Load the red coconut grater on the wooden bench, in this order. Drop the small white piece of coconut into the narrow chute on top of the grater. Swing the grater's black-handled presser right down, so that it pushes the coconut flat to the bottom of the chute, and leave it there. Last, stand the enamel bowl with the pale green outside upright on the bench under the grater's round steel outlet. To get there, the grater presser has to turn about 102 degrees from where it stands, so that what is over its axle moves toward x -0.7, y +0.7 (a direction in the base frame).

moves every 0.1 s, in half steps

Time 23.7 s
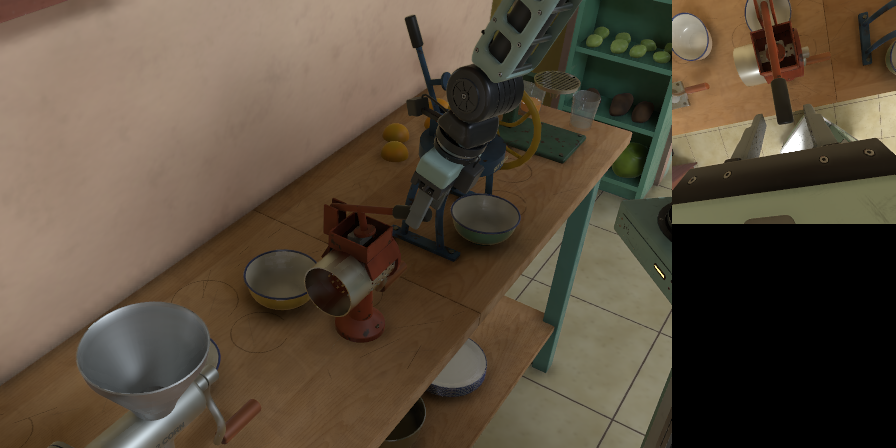C536 R537666483476596516558500582052e585535451

R506480498
R506478500
R511472502500496500500
R518468508501492497497
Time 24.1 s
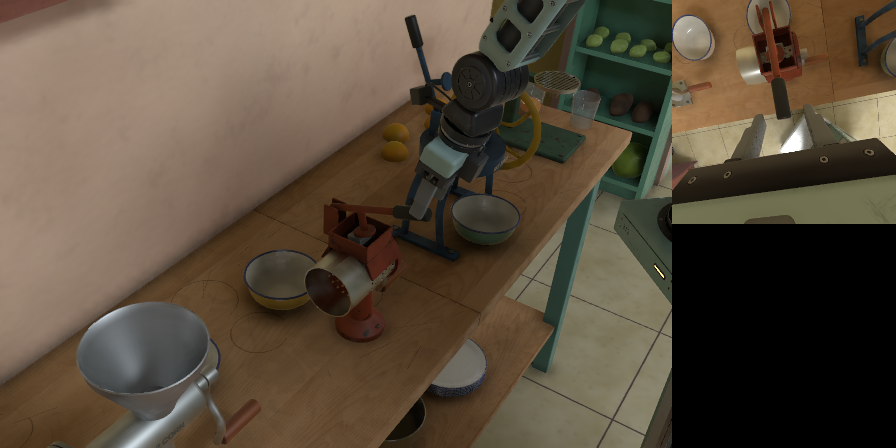C536 R538661483476596516556500583052e589533448

R529468521501482496500
R538474533500476494500e538486522
R549484546500470494500e533488539
R553498551502466493500e522494543
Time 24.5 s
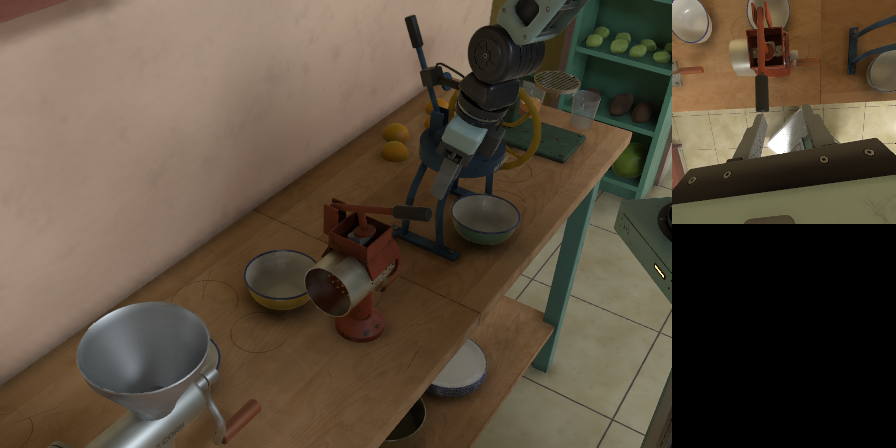C536 R545657491477597512541498591049e597531452

R554512555503466490496
R552524554503468490494
R550534554504470492500
R550542556505470492500
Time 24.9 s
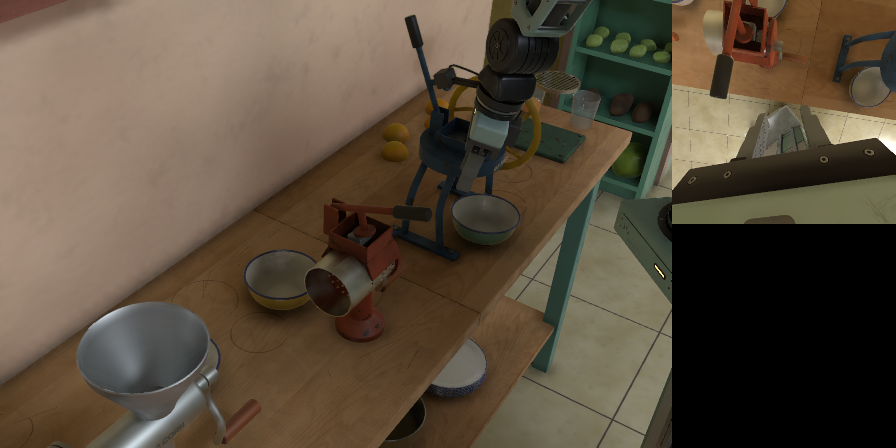C536 R555662502480598510520495598043e597531462

R551548558507470491500
R552554562507468491495
R556558565508468493500
R559562568510466492500
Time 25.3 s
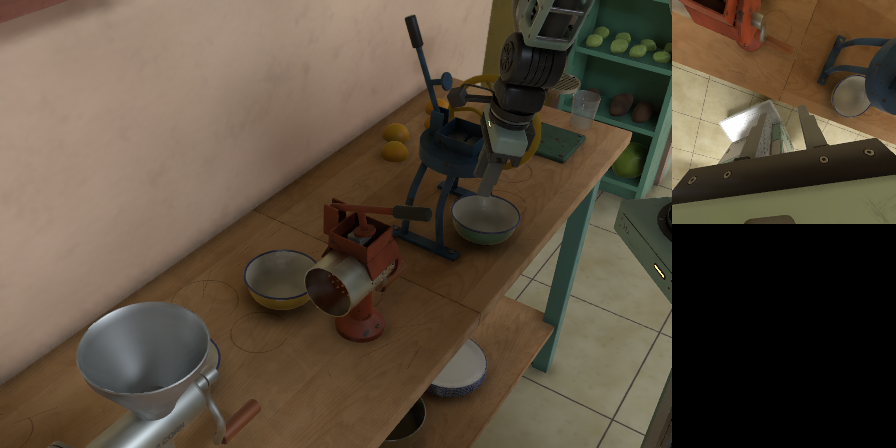C536 R563672513483598510501490599038e595536480

R560566570512466491500
R560568572512464493500
R561570574511464494500
R561570574511466496497
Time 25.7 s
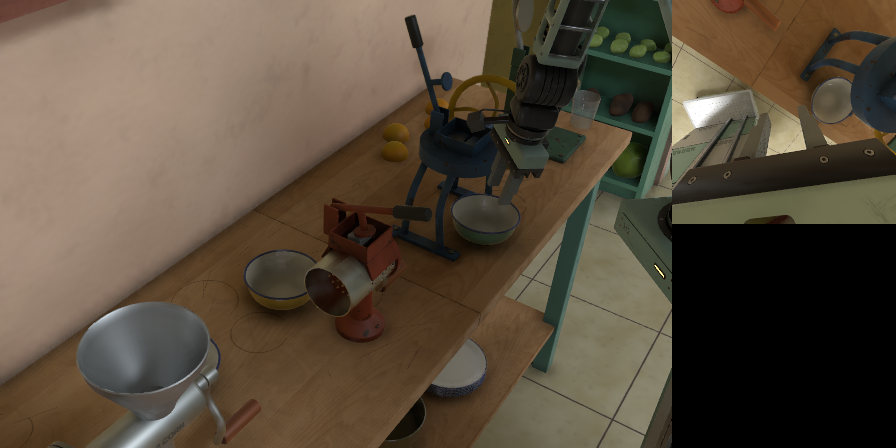C536 R575686527485598514476483596038e601546503

R561572574513466495497
R559572574513466495500
R559572574513466495500
R556572571514468497500
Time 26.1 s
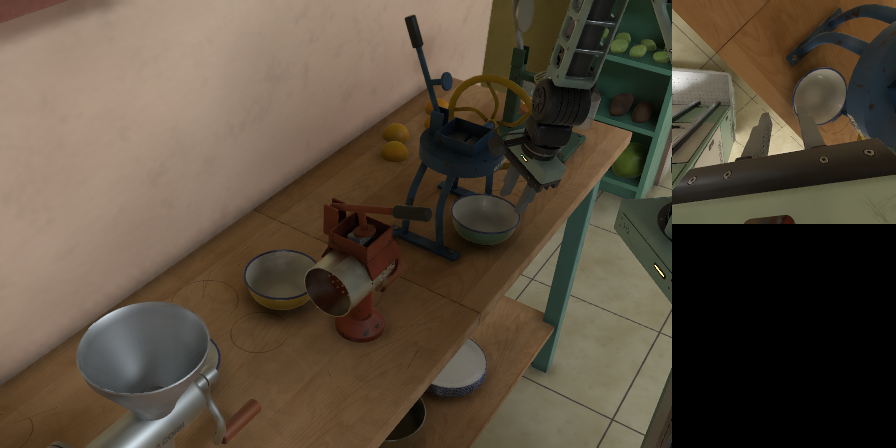C536 R587702544484597519452476584035e610560522

R549572563513470500500
R538572557511474500500e551578558
R521558539508484499500e532564541
R510542522e512546527
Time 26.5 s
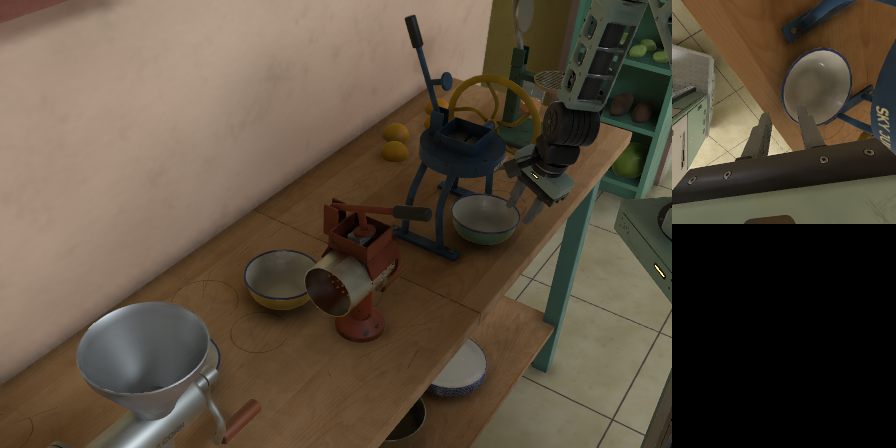C536 R593716555481596522439471574035e620575533

R501520508502498499500
R501506502
hold
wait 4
R499498496
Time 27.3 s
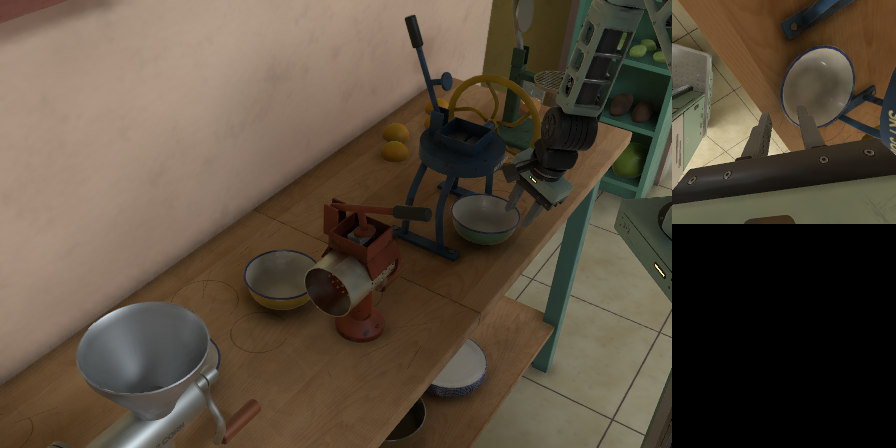C536 R593718556481596522439471574035e620578535

hold
hold
hold
R501506502
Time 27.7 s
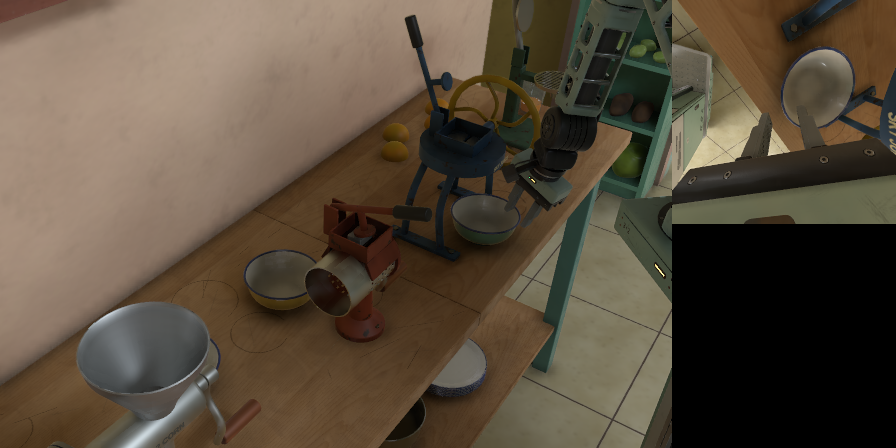C536 R593718555481596522439471574035e619578535

R501518504500500500494
R499534509
R498546511500500500493
R494548513
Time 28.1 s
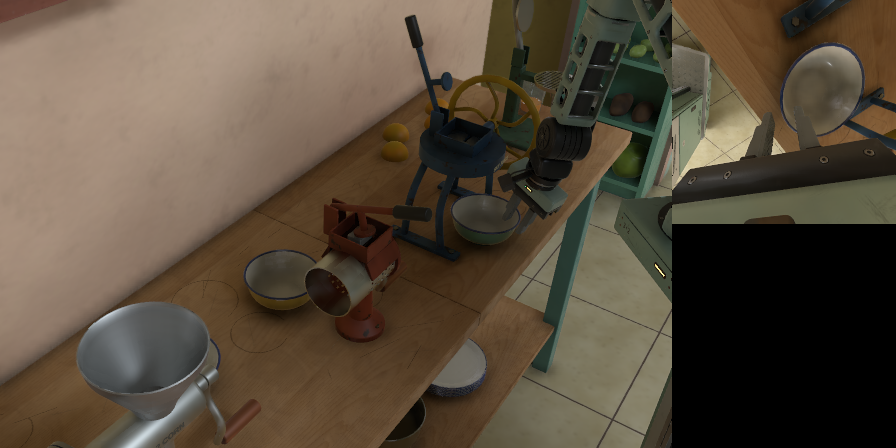C536 R592725558481596522439471574028e618584538

R495542510
R494534507
R497524503
R499512503
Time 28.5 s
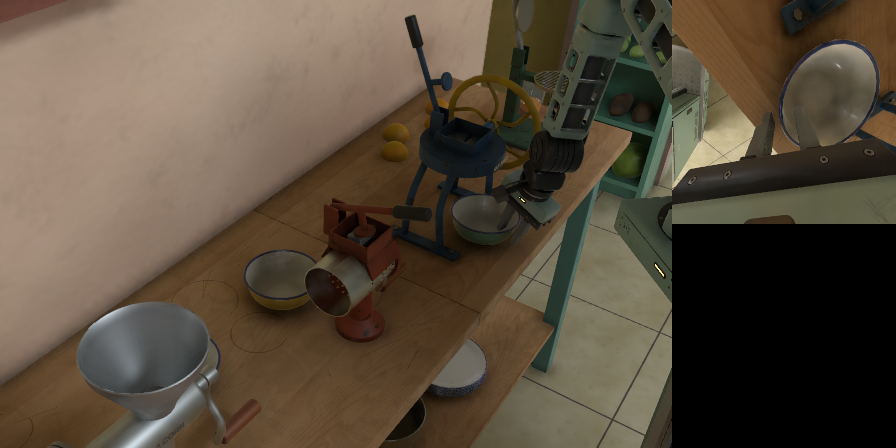C536 R591731559481596522439471574028e617591540

hold
hold
R501498497500500500472
hold
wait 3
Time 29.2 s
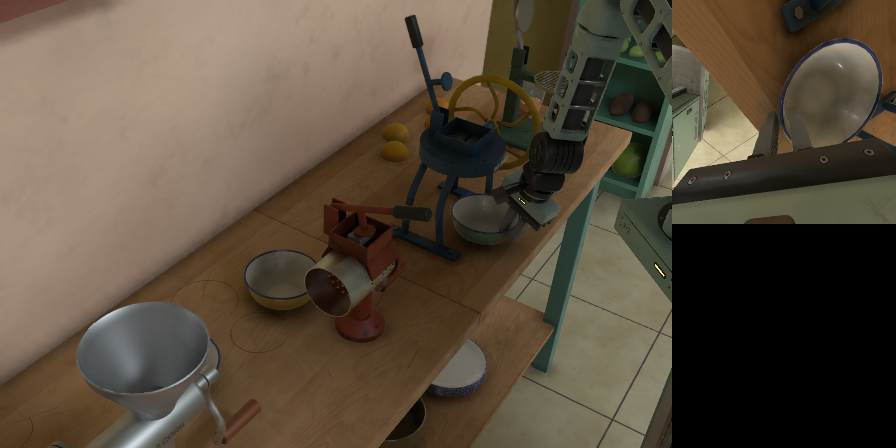C536 R591732559481596522439471574005e617592540

hold
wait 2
R501498497500500500500
R501496497
R501486497
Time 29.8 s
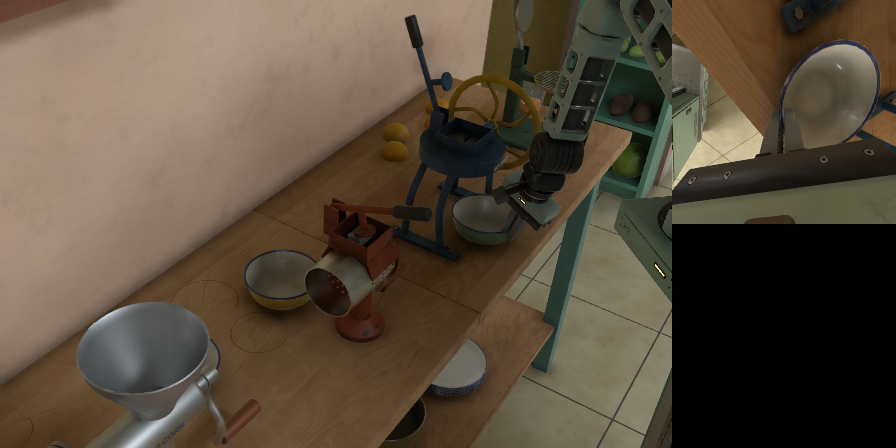C536 R591732559482596522439471574004e617591540

R502474493
R506462470501504502500
R509460443501510502500e507462485
R510466411500514500500e497470486
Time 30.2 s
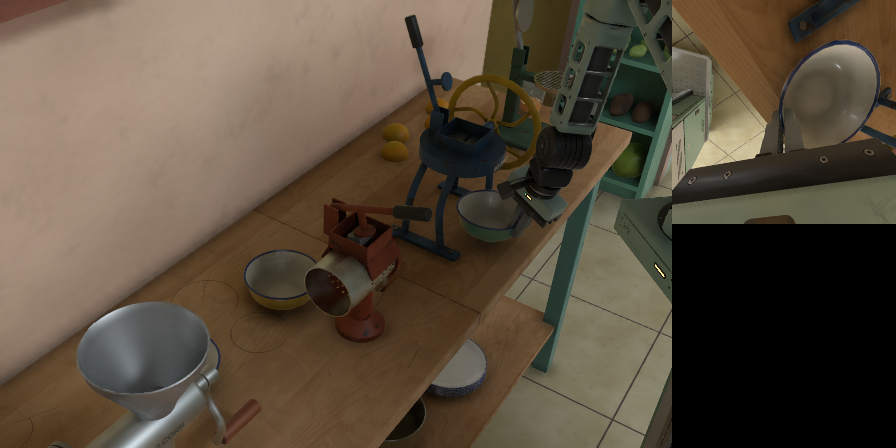C536 R592725552482596523442471576004e617585538

R505476392500516500500e486482490
R490484385500516500500e468498495
R475490384500514500500e452512498
R457492388500512500500e433520497
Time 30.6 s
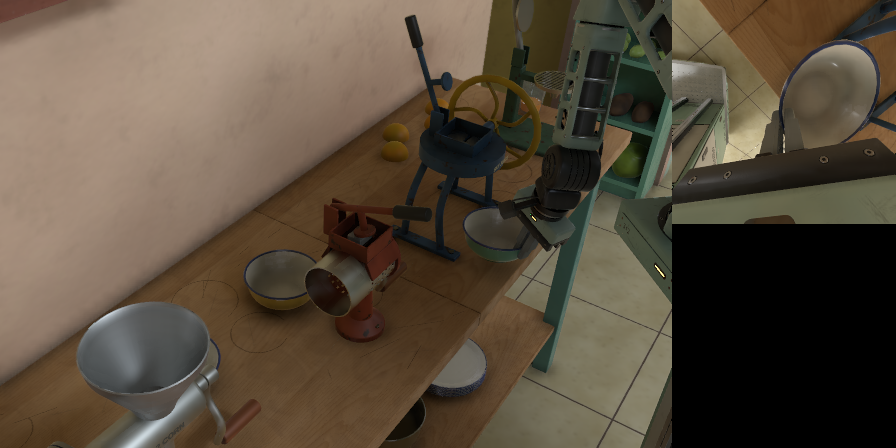C536 R590722530485596525450471582004e612584537

R446494392500510500500e421528493
R434494396500510500500
R432496401500508500500
R430496402501508502500e399532473
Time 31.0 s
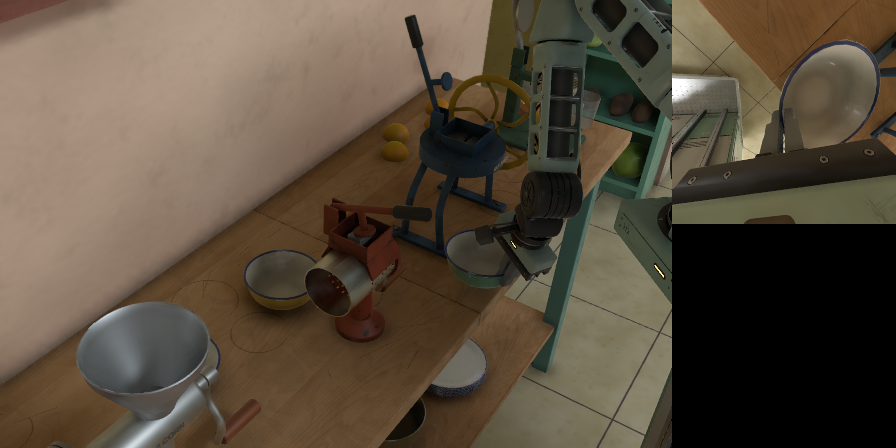C536 R578721509487596526456471585004e594589534

R426498403501506502500e400534466
R426498403501508502500e399532458
R425500404500508500500e397528446
R427500405500508500500e401526440
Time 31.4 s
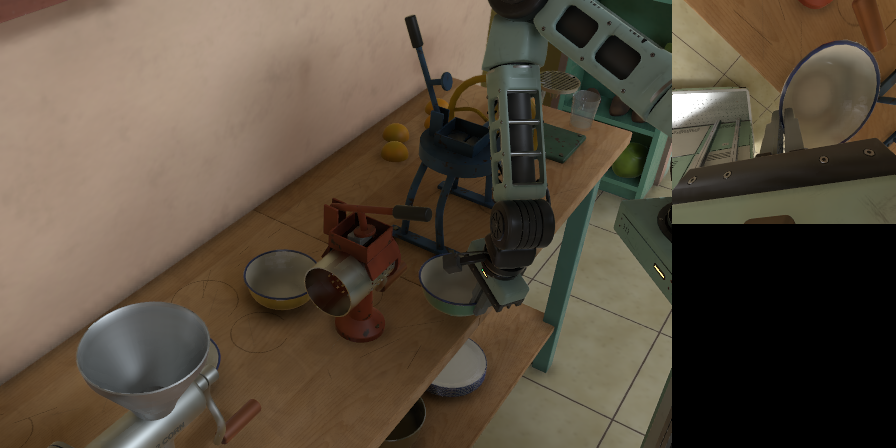C536 R563722491488596527461471587004e574595525

R425500406500508500500e408522434
R423502407501508502500e416524433
R420506410501510502500e424528432
R418508415501510502500e430522432
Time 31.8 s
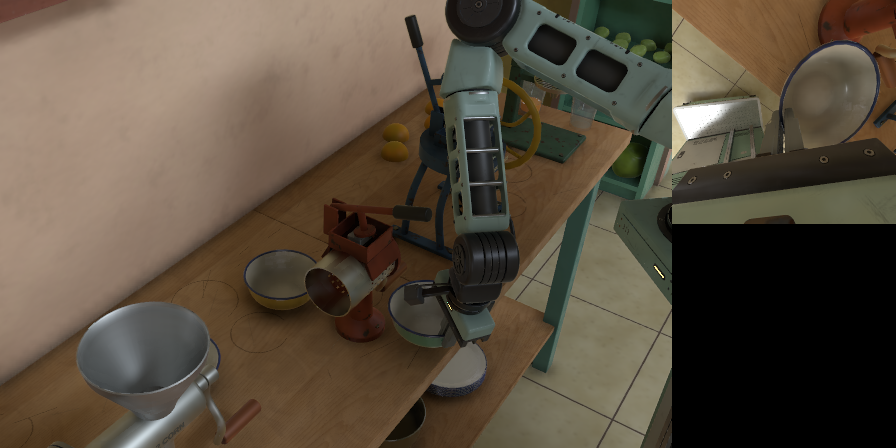C536 R548723473490596528467470590004e557600512

R412510422501510502500e439524431
R405512432500510500500e447520436
R398514448500512500500e459522447
R388508467499512503500e469518456
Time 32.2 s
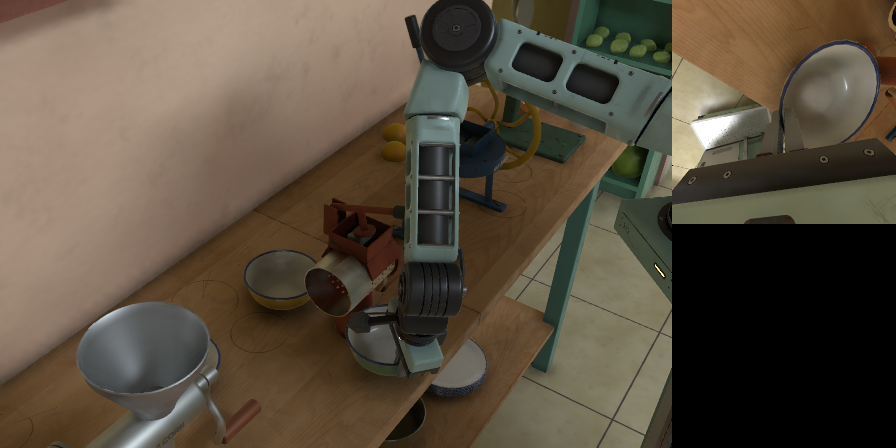C536 R529726460493596528474471592004e546604499

R386504484501512502500e477518466
R386496501501512502500e482516473
R393500509501512502500e484524478
R417510513501510502500
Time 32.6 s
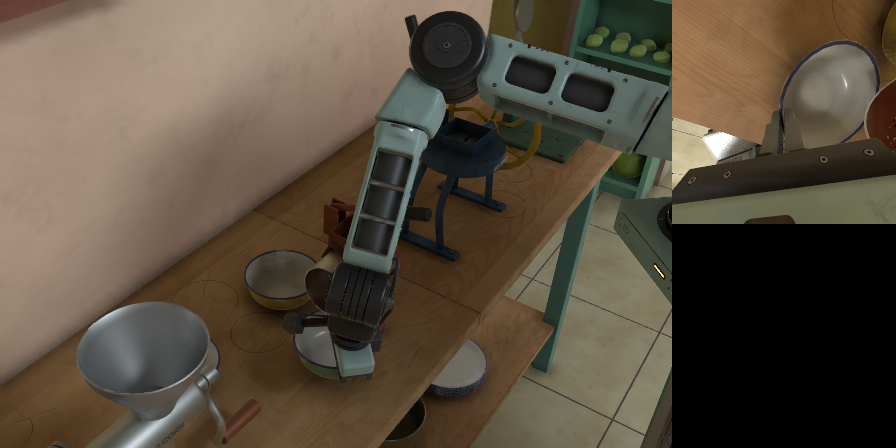C536 R506726460494596529482471594004e542608493

R447520511501506502500
R475526507
R491520503
R500510500
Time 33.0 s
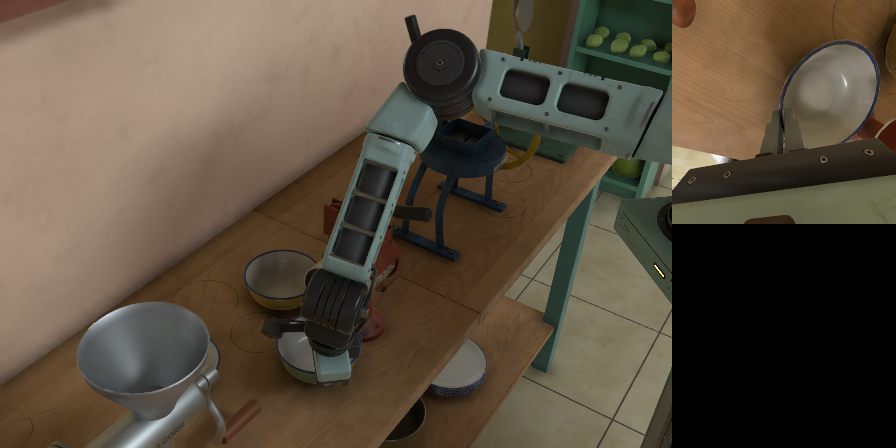C536 R501731461495596529484471594004e541614491

R502502499
hold
hold
R504498499500500500522
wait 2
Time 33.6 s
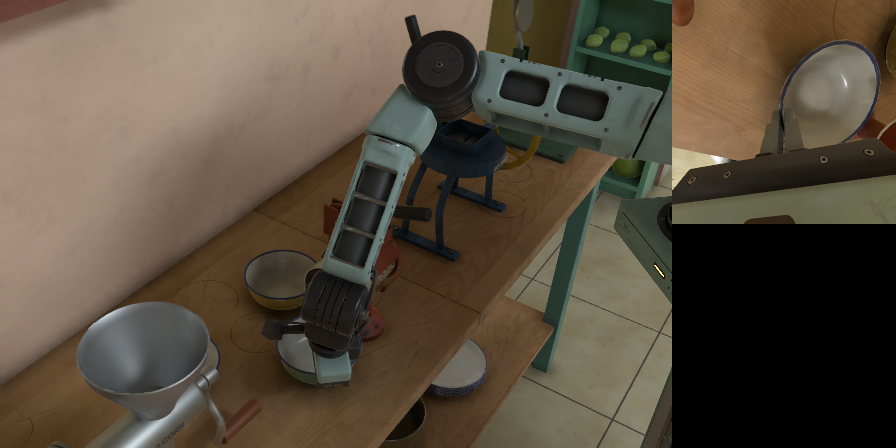C536 R501732461495595529483470594004e540614491

hold
hold
R502498499
R501490497500500500503
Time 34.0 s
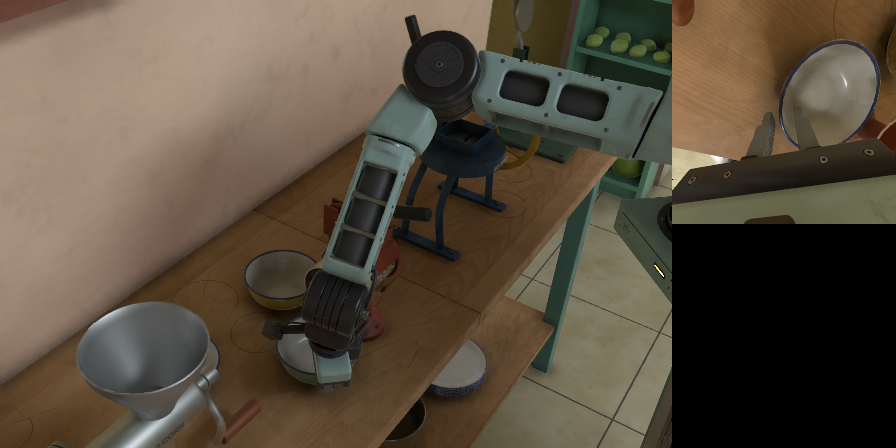C536 R501732461495595529483470594029e540614491

R502478493
R503456486500500500506
R506436476
R507422472500502500508
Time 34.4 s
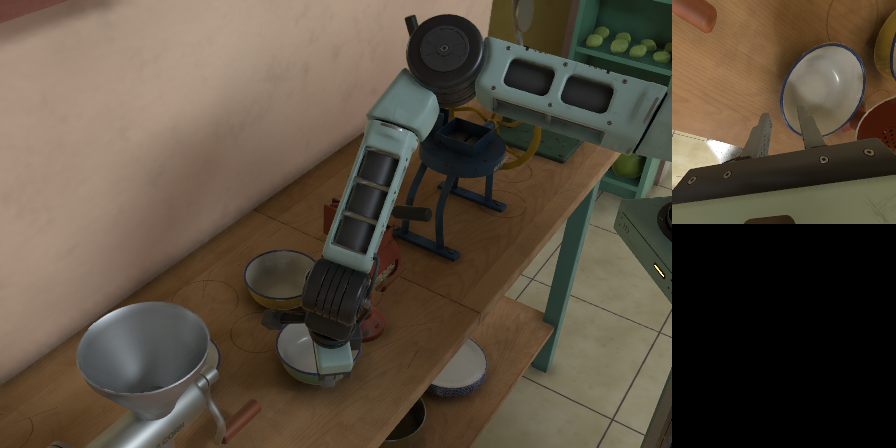C536 R502723458495596529483470594043e541608490

R505412468
R504408464500500500500e511442494
R503406463
R505418466
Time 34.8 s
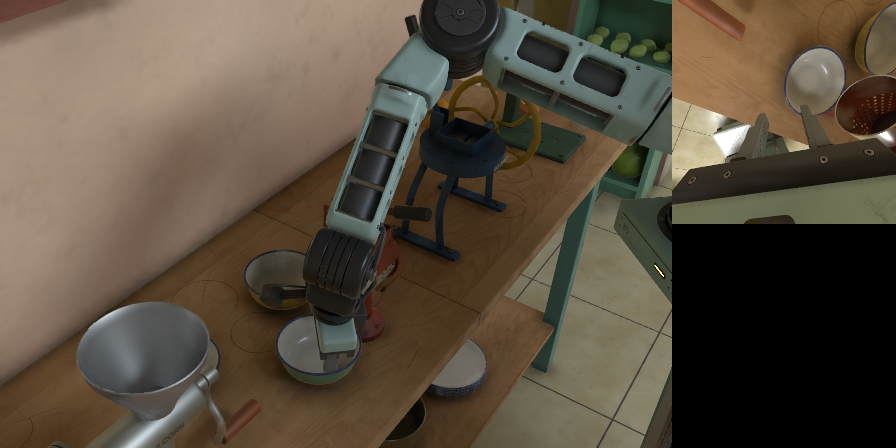C536 R502705451495596529484470594043e543597489

R503438473
R505466483
R504484492
hold
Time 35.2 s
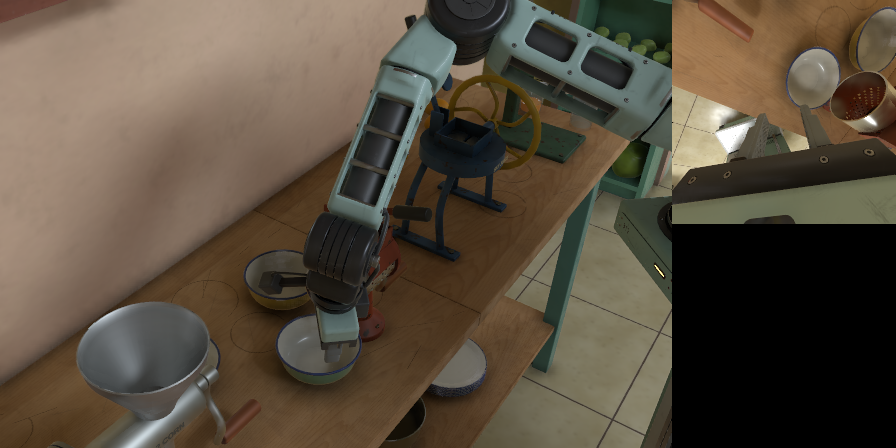C536 R502699448495596529484470594043e544591487

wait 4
R503500501
hold
hold
hold
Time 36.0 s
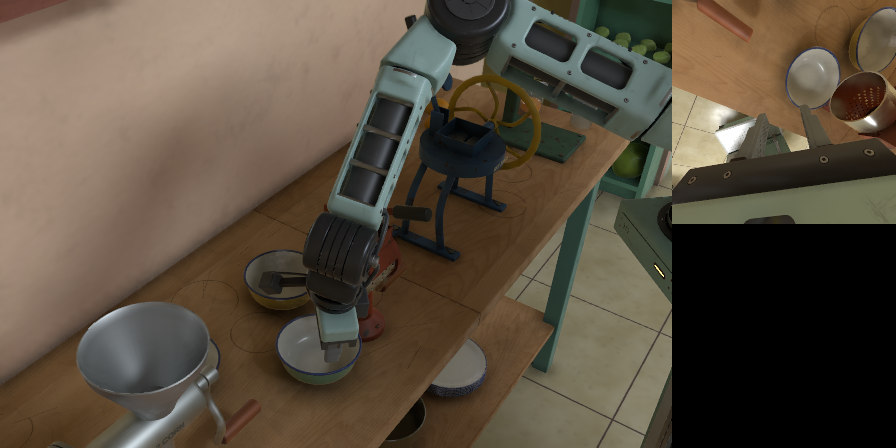C536 R502699449495596529484471594043e544591487

hold
hold
hold
hold
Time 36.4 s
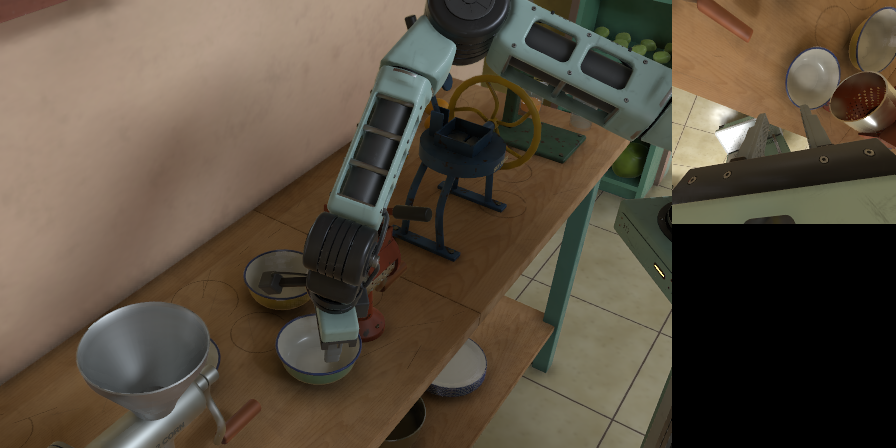C536 R502699449495596529484471594043e544591487

hold
hold
hold
hold
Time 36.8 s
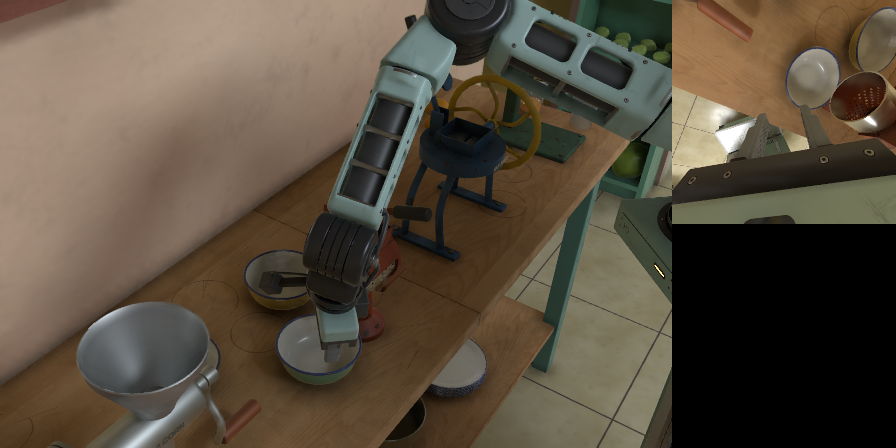C536 R502699449495596529484471594043e544591487

done
